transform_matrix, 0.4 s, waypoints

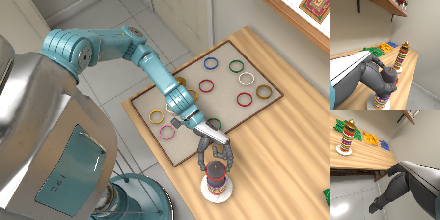R 526 -316 306, 0 0 -100, 99 15 0, 96, tips 15 -12 123, 21 106 124, 4 106 125. L 434 180 213, 25 -76 -60, -95 -31 0, 36, tips 17 -11 124, 15 -80 126, 6 -44 66. Base. Camera 536 -84 1119, -31 38 -87, 91 38 -15
right matrix: -0.154 0.988 0.000 0.526 0.988 0.154 -0.002 -0.316 -0.002 0.000 -1.000 0.306; gripper: 0.096; thumb: 0.015 -0.012 0.123; index: 0.021 0.106 0.124; middle: 0.004 0.106 0.125
left matrix: 0.189 -0.950 0.249 0.434 -0.566 -0.312 -0.763 0.180 0.802 0.003 -0.597 0.213; gripper: 0.036; thumb: 0.017 -0.011 0.124; index: 0.015 -0.080 0.126; middle: 0.006 -0.044 0.066
base: 0.000 0.000 0.000

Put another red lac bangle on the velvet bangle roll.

left matrix: 0.189 -0.950 0.249 0.433 -0.567 -0.313 -0.762 0.181 0.802 0.003 -0.598 0.154; gripper: 0.021; thumb: 0.017 -0.018 0.124; index: 0.016 -0.074 0.125
